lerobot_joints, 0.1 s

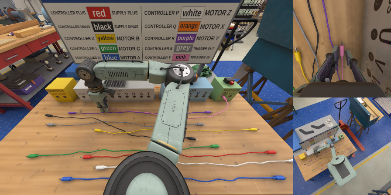R joints 26 103 -83 114 105 -89 5, 592 244 22, 0 3 -100, 100 -9 0, 21. Torso joints 587. Base. Head 0 46. Camera 236 0 477, 69 0 -72, 0 -100 0
{"j1.pos": 26.0, "j2.pos": 103.5, "j3.pos": -82.9, "j4.pos": 114.5, "j5.pos": 105.3, "j6.pos": -89.3, "j7.pos": 4.9, "grip.pos": 17, "t1.pos": 586.7, "forward.pos": 0.0, "left.pos": 0.0, "turn_left.pos": 0.0, "pan.pos": 0.1, "tilt.pos": 46.2}

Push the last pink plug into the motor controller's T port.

{"j1.pos": 26.0, "j2.pos": 103.4, "j3.pos": -83.0, "j4.pos": 114.6, "j5.pos": 105.0, "j6.pos": -89.1, "j7.pos": 5.0, "grip.pos": 0, "t1.pos": 586.6, "forward.pos": 0.1, "left.pos": -0.1, "turn_left.pos": 0.0, "pan.pos": 0.3, "tilt.pos": 46.2}
